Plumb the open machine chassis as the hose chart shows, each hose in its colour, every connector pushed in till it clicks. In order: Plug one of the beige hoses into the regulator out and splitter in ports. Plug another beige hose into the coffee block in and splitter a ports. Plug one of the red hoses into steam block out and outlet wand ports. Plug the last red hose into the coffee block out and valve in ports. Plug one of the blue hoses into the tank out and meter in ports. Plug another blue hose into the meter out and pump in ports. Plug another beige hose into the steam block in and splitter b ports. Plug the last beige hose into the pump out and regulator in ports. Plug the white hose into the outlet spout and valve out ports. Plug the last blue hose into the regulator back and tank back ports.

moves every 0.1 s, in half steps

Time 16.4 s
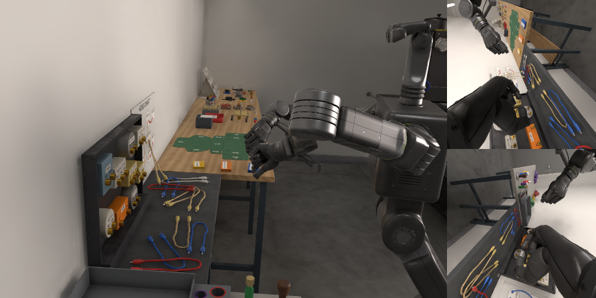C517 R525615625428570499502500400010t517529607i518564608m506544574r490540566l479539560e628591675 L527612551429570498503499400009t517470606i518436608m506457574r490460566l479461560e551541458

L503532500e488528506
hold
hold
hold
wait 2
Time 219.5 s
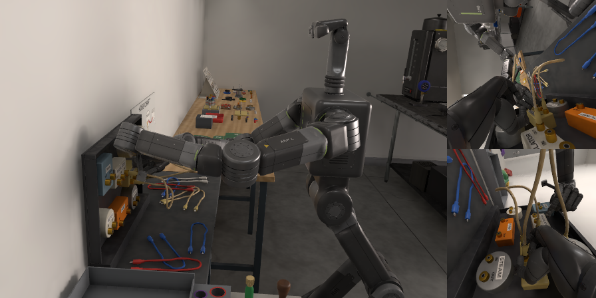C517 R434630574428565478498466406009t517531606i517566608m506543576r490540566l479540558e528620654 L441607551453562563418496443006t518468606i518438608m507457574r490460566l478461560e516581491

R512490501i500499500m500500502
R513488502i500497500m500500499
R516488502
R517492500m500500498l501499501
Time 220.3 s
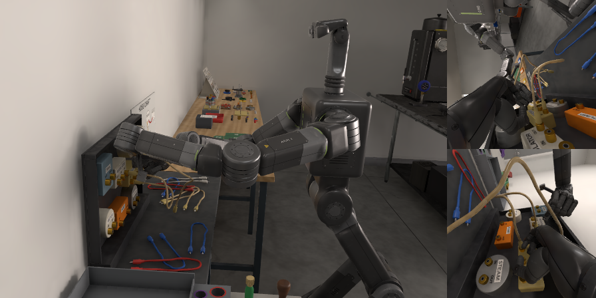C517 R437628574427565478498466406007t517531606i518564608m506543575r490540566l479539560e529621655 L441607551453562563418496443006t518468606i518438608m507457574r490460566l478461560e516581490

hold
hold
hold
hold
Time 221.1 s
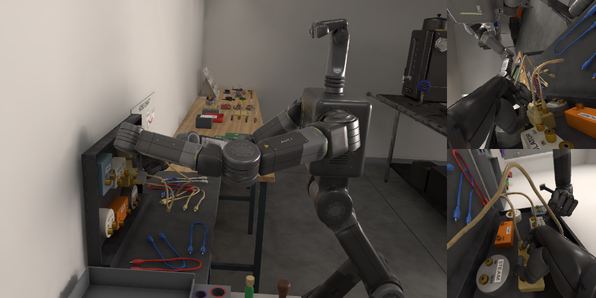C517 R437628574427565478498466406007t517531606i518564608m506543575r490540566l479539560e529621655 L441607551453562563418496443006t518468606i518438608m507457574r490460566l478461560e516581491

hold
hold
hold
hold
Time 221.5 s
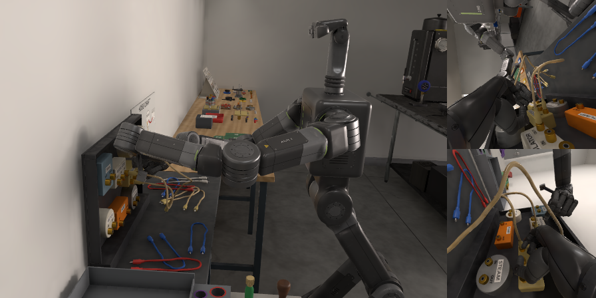C517 R437628574427565478498466406007t517531606i518564608m506543575r490540566l479539560e529621655 L441607551453562563418496443006t518468606i518438608m507457574r490460566l478461560e516581491

hold
hold
hold
hold
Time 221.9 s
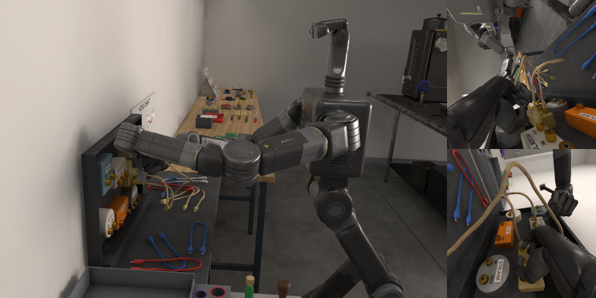C517 R437628574427565478498466406007t517531606i518564608m506543575r490540566l479539560e529621655 L441607551453562563418496443006t518468606i518438608m507457574r490460566l478461560e516581491

hold
hold
hold
hold
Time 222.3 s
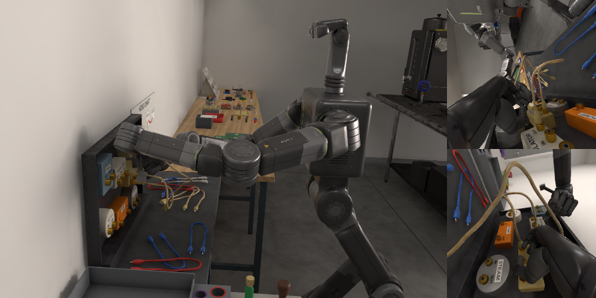C517 R437628574427565478498466406007t517531606i518564608m506543575r490540566l479539560e529621655 L441607551453562563418496443006t518468606i518438608m507457574r490460566l478461560e516581490

hold
hold
hold
hold
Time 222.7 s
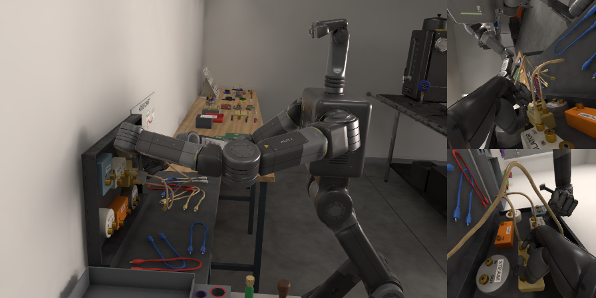C517 R437628574427565478498466406007t517531606i518564608m506543575r490540566l479539560e529621655 L441607551453562563418496443006t518468606i518438608m507457574r490460566l478461560e516581490

R508510509502502497500t500498500i500501499
R512522517503504492500
R516526519505510484500
R512520517505514474500
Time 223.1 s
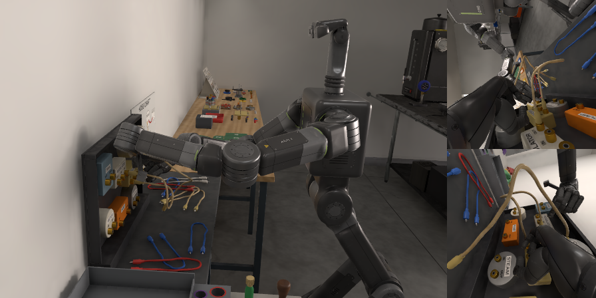C517 R440633577432572483491469405009t517529606i518565607m506543575r490540566l479539560e531622656 L442607551453562563418496443006t518468606i518438608m507457574r490460566l478461560e516581490

R509516514505516469500
R508516513505518469500
R509514512504518468500
R510512510502518467500
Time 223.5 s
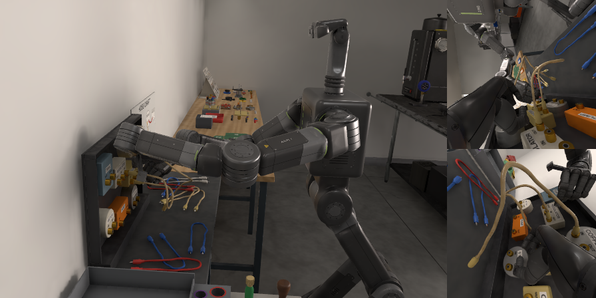C517 R442637579449586493473476407010t517529606i518565607m506543575r490540566l479539560e529621654 L441607551453562563418496443006t518468606i518438608m507457574r490460566l478461560e516581491

R509512512501518468500
R507512510499518467500
R507512510497518468500
R507512510495520469500
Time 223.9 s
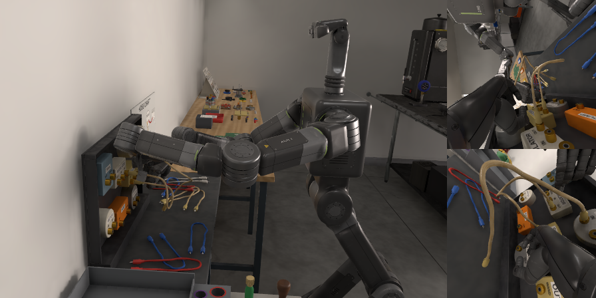C517 R444641582470595497456484411010t517529606i518565607m506543575r490540566l479539560e526619651 L441607551453562563418496443006t518468606i518438608m507457574r490460566l478461560e516581491

R510514510495520469500
R510512510494520471500
R509512512493520470500
R507512510491520471500
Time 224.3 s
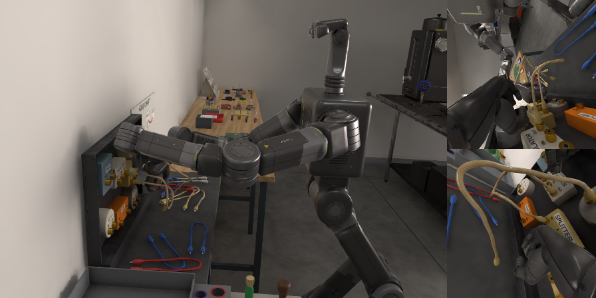C517 R446644583491599496441491420010t517529606i518565607m506543575r490540566l479539560e525618648 L442607551453562563418496443006t518468606i518438608m507457574r490460566l478461560e516581490

R507512510489520472500
R510516510489520472500
R513518512487522473500
R514520511489520477500
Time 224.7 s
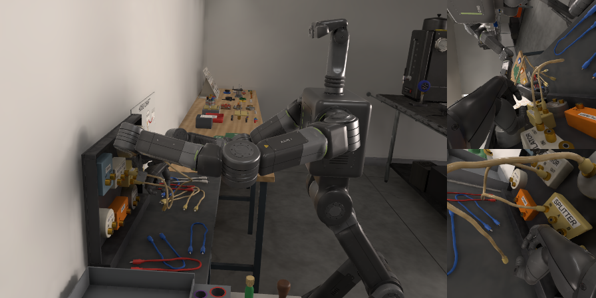C517 R448648585509599487429498430010t517529606i518565607m506543575r490540566l479539560e525618647 L441607551453562563418496443006t518468606i518438608m507457574r490460566l478461560e516581490

R517522508492514484500
R519522504493510490500
R513516502
R506504502
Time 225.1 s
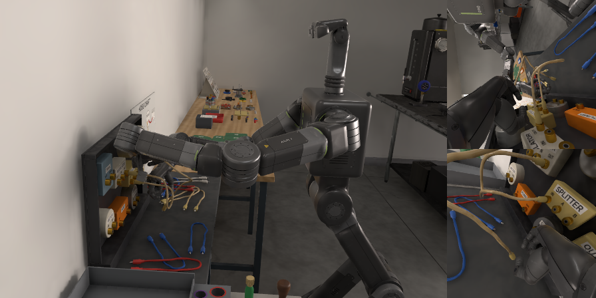C517 R451652585515597483424500435010t517529606i518565607m506543575r490540566l479539560e528621647 L442607551453562563418496443006t518468606i518438608m507457574r490460566l478461560e516581490

hold
hold
R508512496502498504500
R516524489503498510500
R518524486503498510500
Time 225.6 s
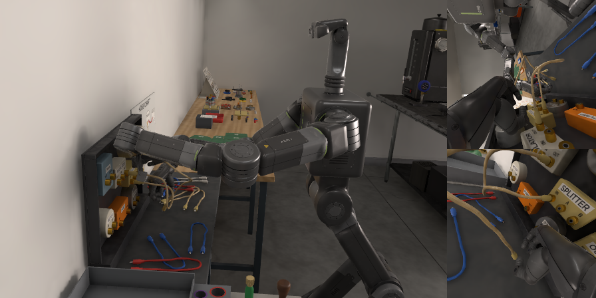C517 R452654584512598484425499434010t517529606i518565607m506543575r490540566l479539560e530623647 L441607551453562563418496443006t518468606i518438608m507457574r490460566l478461560e516581490

R515516486501498508500
R511510488501498506500
R512506491
R508502496
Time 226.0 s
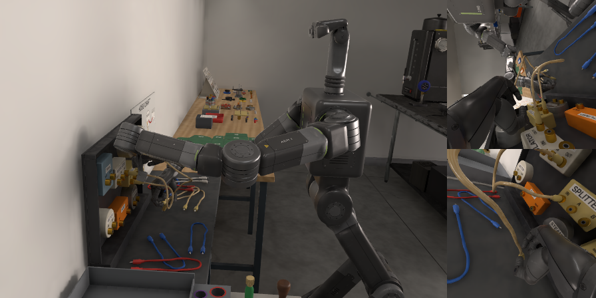C517 R455657581508599485426496433010t517529606i518565607m506543575r490540566l479539560e532626647 L442607551453562563418496443006t518468606i518438608m507457574r490460566l478461560e516581491

R503500500499500502500
R502498501
hold
hold
R500496503
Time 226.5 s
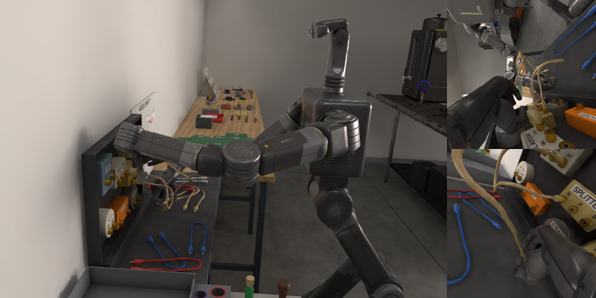C517 R455658581508599485426495433010t517529606i518565607m506543575r490540566l479539560e532626647 L441607551453562563418496443006t518468606i518438608m507457574r490460566l478461560e516581491

R499496504
hold
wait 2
Rt500505500i500496500
hold
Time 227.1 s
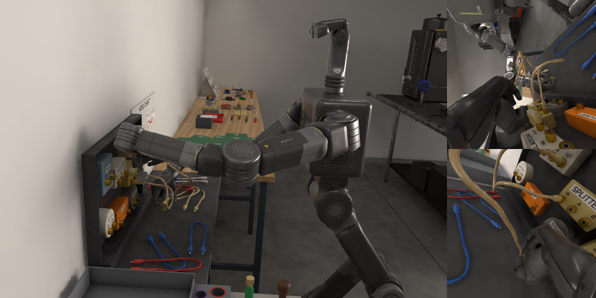C517 R454657581508599485426495433008t517530606i518564607m506543575r490540566l479539560e532626647 L441607551453562563418496443006t518468606i518438608m507457574r490460566l478461560e516581491

Ri500496500
Ri500495500
Rt500501500
Rt500501500i500495500
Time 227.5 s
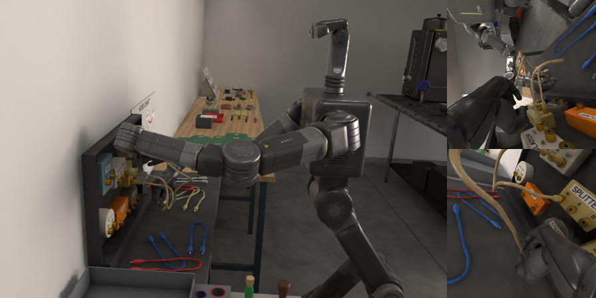C517 R454657581508599485426495433001t517535606i518559608m506543574r490540566l479539560e532626647 L441607551453562563418496443006t518468606i518438608m507457574r490460566l478461560e516581491

Rt500502500i501495500
Rt500503500i501495500
Rt500501499i500498498
Rt501508496i501491495m500500498r500500498l500501498
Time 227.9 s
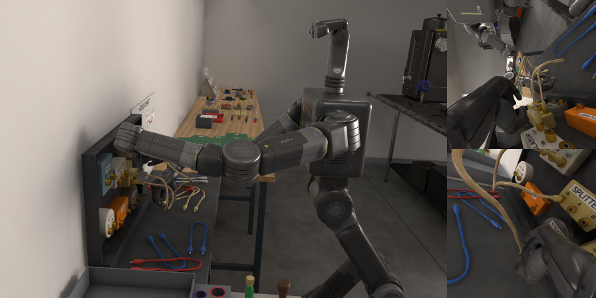C517 R454657581508599485426495433000t517535607i519556609m506543574r490540566l479539560e532626647 L441607551453562563418496443006t518468606i518438608m507457574r490460566l478461560e516581491

Rt502514492i503486491m500500497r500500497l501500497
Rt502515491i503485490m500500497r500500497l501500497
Rt501511494i502489493m500500497r500500497l501500497
Rt500506497i501493496m500500497r500500497
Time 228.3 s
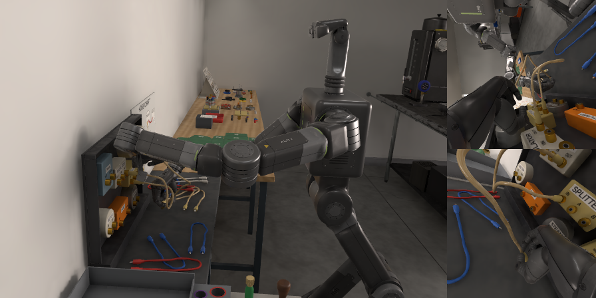C517 R455657581508599485426495433000t518537605i520554608m506543571r490540563l479539556e532626647 L441607551453562563418496443006t518468606i518438608m507457574r490460566l478461560e516581491

Rm500500497r500500497l500500498
Rt501506497m500500497r500500497l500500498
Rm500500497l500501498
R503494502t501507497m500500497r500501497l500501498
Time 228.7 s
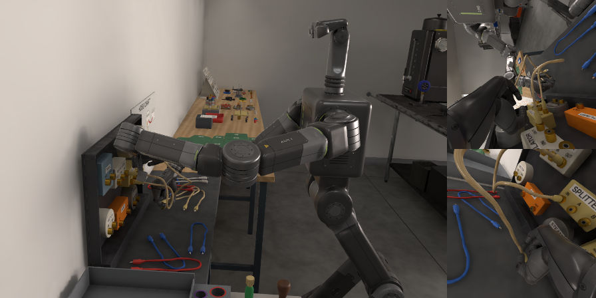C517 R455657581508599485426495433000t517536606i519554608m506543567r490540559l479540553e532626647 L441607551453562563418496443006t518468606i518438608m507457574r490460566l478461560e516581491

R506478502502498501500
R509460502504496505500m500501498l500501499
R510452500505490514500e489486524
R510456500507484520500m500501498r500501499l500501499e491486528
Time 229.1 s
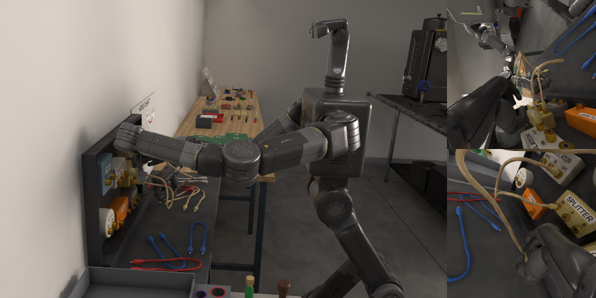C517 R455651581504599487429494430000t517536606i519554608m506544564r490541557l478541552e531625649 L441607551453562563418496443006t518468606i518438608m507457574r490460566l478461560e516581491

R507462500508482526500e497492525
R507464498509480529500
R507468500509480529500m500501500r499502499
R506468499506480529500
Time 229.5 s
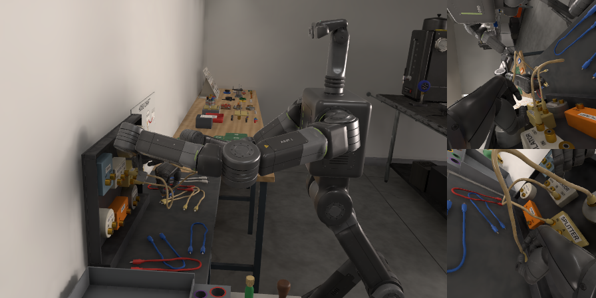C517 R456644581486599493441486421000t517536606i519554608m506545563r490542556l478542551e531623654 L442607551453562563418496443006t518468606i518438608m507457574r490460566l478461560e516581490

R506470499503482530500
R507472498503482530500
R506470499503482530500
R504470498502484531500
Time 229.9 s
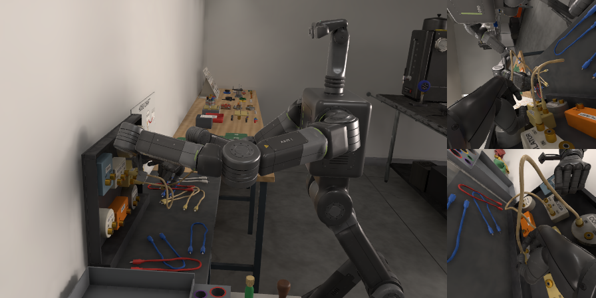C517 R456638581466594492456477413000t517536606i519554608m506545563r489543556l478542551e532624658 L442607551453562563418496443006t518468606i518438608m507457574r490460566l478461560e516581490

R502470497499484532500
R501472496497484530500
R498472493496484532500
R493474492496484532500
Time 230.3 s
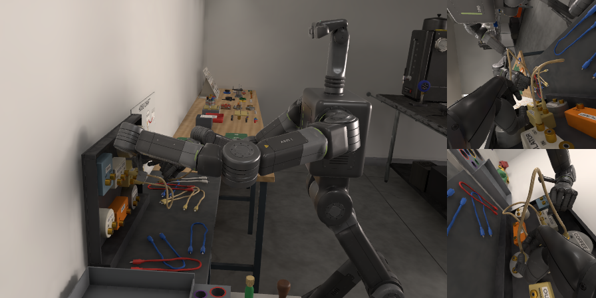C517 R455632579447584486472468410000t517536606i519554608m506545563r489543556l478542551e535625662 L442607551453562563418496443006t518468606i518438608m507457574r490460566l478461560e516581491

R486480489493484532500
R479488485490484530500
R472496484490486530500
R466496485490488527500
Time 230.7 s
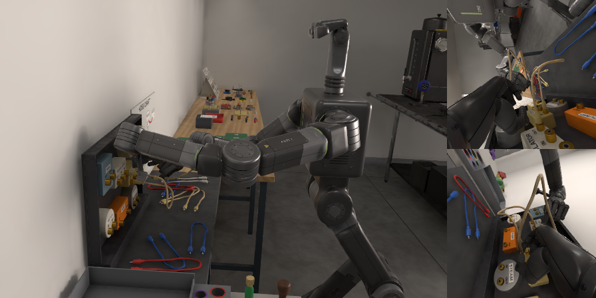C517 R450629575433570475490459409000t517536606i519554608m506545563r489543556l478542551e535624664 L442607551453562563418496443006t518468606i518438608m507457574r490460566l478461560e516581491

R460498490493492520500
R459498495494496511500
R472498497
hold
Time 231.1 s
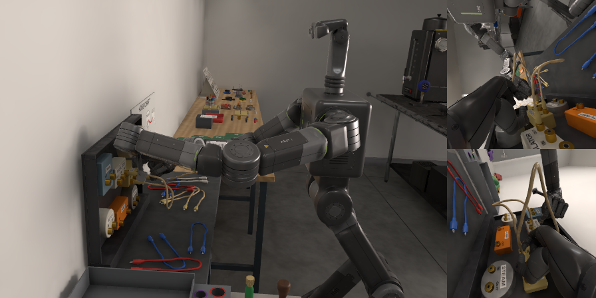C517 R441629574427562470498454411000t517536606i519554608m506545563r489543556l478542551e531621663 L441607551453562563418496443006t518468606i518438608m507457574r490460566l478461560e516581491

hold
hold
hold
R496498499
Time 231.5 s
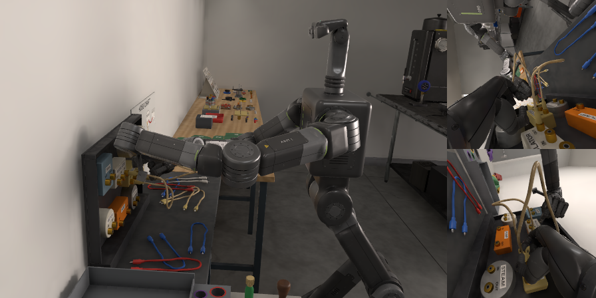C517 R442629573427562470498454411000t517536606i519554608m506545563r489543556l478542551e531620663 L442607551453562563418496443006t518468606i518438608m507457574r490460566l478461560e516581490

R488500496
R488498496
R491498498
R493496502
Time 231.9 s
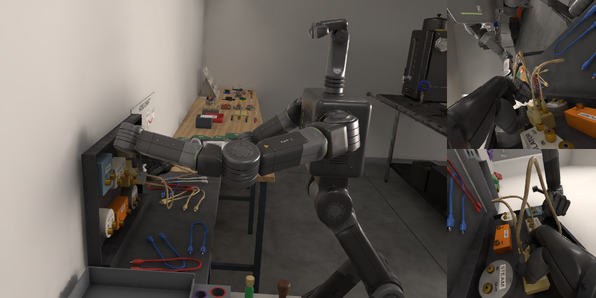C517 R439629573427562470498454411000t517536606i519554608m506545563r489543556l478542551e529619661 L441607551453562563418496443006t518468606i518438608m507457574r490460566l478461560e516581491

R495496504
R496498505
R495498504t501509496i502492495
R495498504t501510495i502490494
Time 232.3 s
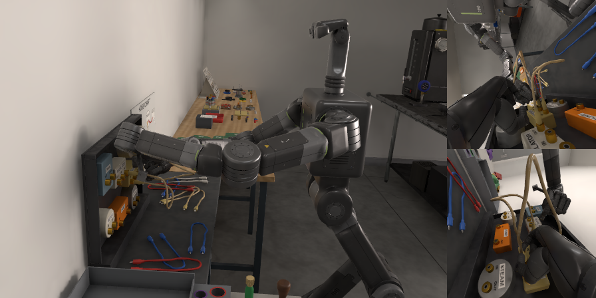C517 R438629573428562470498454411000t517536605i519554608m506545563r489543556l478542551e529619661 L442607551453562563418496443006t518468606i518438608m507457574r490460566l478461560e516581491

Rt501512494i502489493
R496496505t501513494i501488493
Rt502514493i501487492
R498496503t502515492i502486491
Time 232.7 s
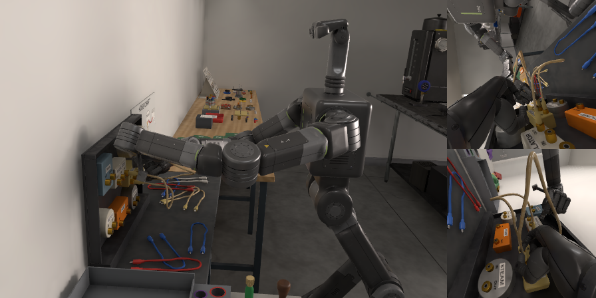C517 R438629573428562470498454411000t518537605i519554607m506545563r489543556l478542551e529618661 L442607551453562563418496443006t518468606i518438608m507457574r490460566l478461560e516581491

hold
R498498503502502501500
hold
hold
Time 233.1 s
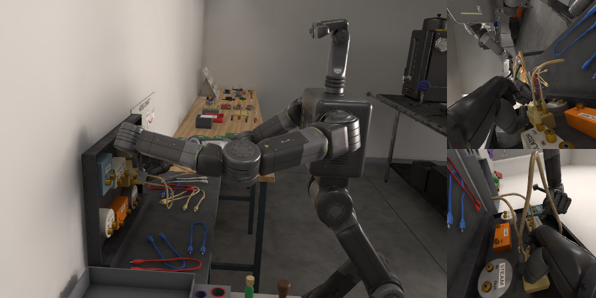C517 R438629573427562471497455411000t518537605i519554607m506545563r489543556l478542551e529619661 L442607551453562563418496443006t518468606i518438608m507457574r490460566l478461560e516581491

hold
R486496509499500502500t502518490i504483489
R475496514t502519489i504482488
R467496518
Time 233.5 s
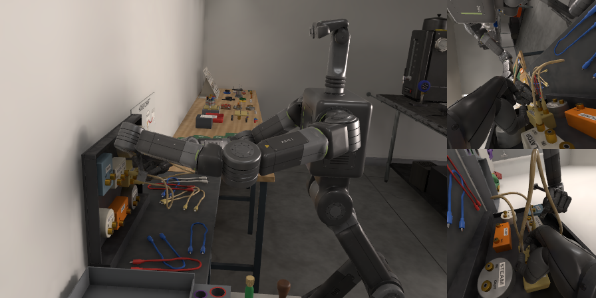C517 R437630573428562470498455411000t518537604i519553606m506545563r489543556l478542551e528618661 L442607551453562563418496443006t518468606i518438608m507457574r490460566l478461560e516581491

R464494518
R465494517
R471494516t501517492i503484492 L496500502
R483492510t501517493
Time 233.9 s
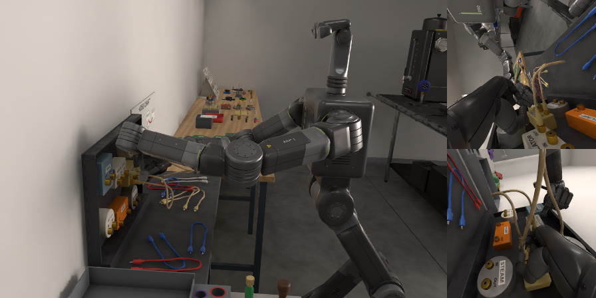C517 R435630574428562470499455411000t519538602i520553604m506545563r489543556l478542551e527617660 L443607551453562563418496443006t518468606i518438608m507457574r490460566l478461560e516581491

R498492503
R500492503
hold
hold
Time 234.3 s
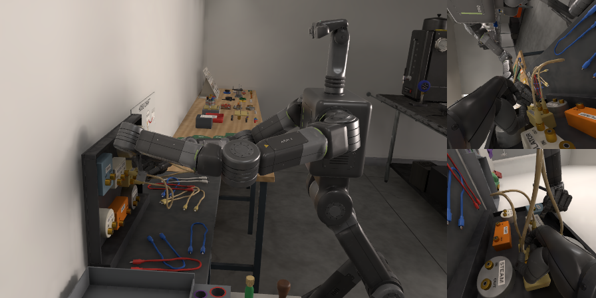C517 R435630574427562470498455411000t519538603i519553605m506545563r489543556l478542551e528617661 L441607551453562563418496443006t518468606i518438608m507457574r490460566l478461560e515581491

Rt502518491
hold
Rt501516492i503486492r500500501 Lt500503500i500498500
Rt500506498i501496497m500500503l501498502
